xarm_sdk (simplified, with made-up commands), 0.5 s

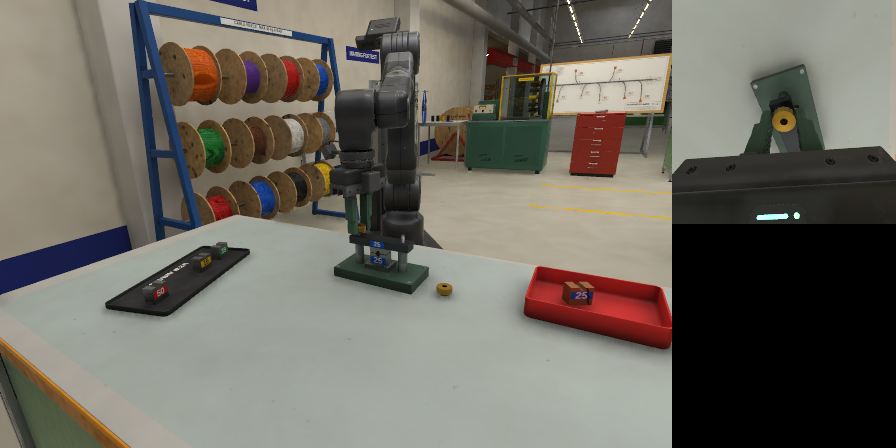R 526 -206 1021, 0 0 -100, -63 78 0, 27. Base. Camera 1241 -298 1257, -95 6 -30, 8 100 -5
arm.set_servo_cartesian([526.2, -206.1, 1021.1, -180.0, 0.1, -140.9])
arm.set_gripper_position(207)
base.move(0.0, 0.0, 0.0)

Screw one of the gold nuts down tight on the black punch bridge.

arm.set_servo_cartesian([526.4, -206.2, 1020.3, -180.0, 0.0, -209.7])
arm.set_gripper_position(2)
base.move(0.1, 0.2, 0.0)
